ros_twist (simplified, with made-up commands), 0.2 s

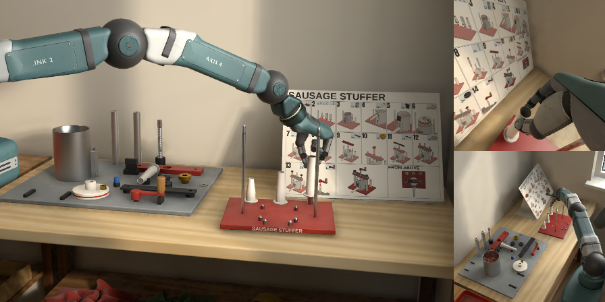R 621 -588 982, 31 10 -95, 31 -95 0, 8, tips 17 30 124, 16 61 126, 7 45 62. Base. Camera -888 -818 1391, 93 28 -25, 29 -96 1

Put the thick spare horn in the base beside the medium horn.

twist: {linear: {x: -0.002, y: -0.002, z: -0.041}, angular: {x: -0.01, y: 0.01, z: 0.01}}
gripper: {position: 0.000}
thumb: {thumb_x: 0.000, thumb_y: 0.000, thumb_z: 0.000}
index: {index_x: 0.000, index_y: 0.000, index_z: 0.000}
middle: {middle_x: 0.000, middle_y: 0.000, middle_z: 0.000}
cmd_vel: {linear: {x: 0.000, y: 0.000}, angular: {z: 0.00}}
